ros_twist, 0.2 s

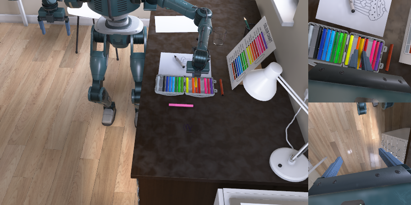R 400 -221 1064, -1 -1 -100, 0 100 -1, 110. L 411 470 838, -44 -1 -90, 0 100 -1, 12. Base. Camera 1757 321 1937, -72 -4 -70, -6 100 1

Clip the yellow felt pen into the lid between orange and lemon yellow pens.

right_twist: {linear: {x: 0.000, y: 0.000, z: 0.000}, angular: {x: 0.00, y: 0.00, z: 0.00}}
right_gripper: {position: 0.110}
left_twist: {linear: {x: 0.023, y: 0.030, z: -0.037}, angular: {x: 0.01, y: 0.00, z: 0.01}}
left_gripper: {position: 0.007}
cmd_vel: {linear: {x: 0.000, y: 0.000}, angular: {z: 0.00}}
